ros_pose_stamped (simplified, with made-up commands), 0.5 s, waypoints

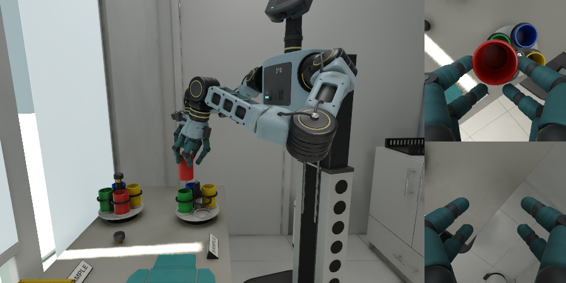R 431 -218 193, 26 12 -96, 41 -91 0, 57, tips 19 -37 131, 19 37 131, -19 36 131, -19 -36 131. L 463 108 214, 18 -23 -96, -82 -58 -1, 42, tips 19 29 130, 19 -29 131, -19 -17 128, -19 17 128. Base. Camera 587 844 411, -25 -95 -19, -97 26 -2
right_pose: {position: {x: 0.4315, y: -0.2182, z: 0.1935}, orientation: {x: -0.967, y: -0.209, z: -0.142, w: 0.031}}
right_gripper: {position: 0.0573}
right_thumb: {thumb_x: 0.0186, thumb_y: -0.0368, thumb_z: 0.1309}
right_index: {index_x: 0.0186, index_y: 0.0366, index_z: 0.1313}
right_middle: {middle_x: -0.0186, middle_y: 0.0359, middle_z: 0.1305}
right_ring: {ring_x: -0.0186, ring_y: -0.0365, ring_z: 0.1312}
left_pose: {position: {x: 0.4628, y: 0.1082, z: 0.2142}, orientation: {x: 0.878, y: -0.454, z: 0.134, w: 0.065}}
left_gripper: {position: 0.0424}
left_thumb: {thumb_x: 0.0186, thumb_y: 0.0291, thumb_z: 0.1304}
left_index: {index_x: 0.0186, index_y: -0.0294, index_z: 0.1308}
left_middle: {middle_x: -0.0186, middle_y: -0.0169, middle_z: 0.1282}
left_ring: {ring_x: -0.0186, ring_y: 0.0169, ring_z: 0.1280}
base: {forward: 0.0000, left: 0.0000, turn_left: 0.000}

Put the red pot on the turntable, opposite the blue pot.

right_pose: {position: {x: 0.4316, y: -0.2183, z: 0.1934}, orientation: {x: -0.967, y: -0.209, z: -0.142, w: 0.031}}
right_gripper: {position: 0.0571}
right_thumb: {thumb_x: 0.0186, thumb_y: -0.0366, thumb_z: 0.1309}
right_index: {index_x: 0.0186, index_y: 0.0365, index_z: 0.1314}
right_middle: {middle_x: -0.0186, middle_y: 0.0363, middle_z: 0.1305}
right_ring: {ring_x: -0.0186, ring_y: -0.0364, ring_z: 0.1313}
left_pose: {position: {x: 0.4219, y: 0.1264, z: 0.1902}, orientation: {x: 0.818, y: -0.557, z: 0.123, w: 0.080}}
left_gripper: {position: 0.0276}
left_thumb: {thumb_x: 0.0186, thumb_y: 0.0213, thumb_z: 0.1287}
left_index: {index_x: 0.0186, index_y: -0.0150, index_z: 0.1271}
left_middle: {middle_x: -0.0186, middle_y: -0.0166, middle_z: 0.1281}
left_ring: {ring_x: -0.0186, ring_y: 0.0166, ring_z: 0.1279}
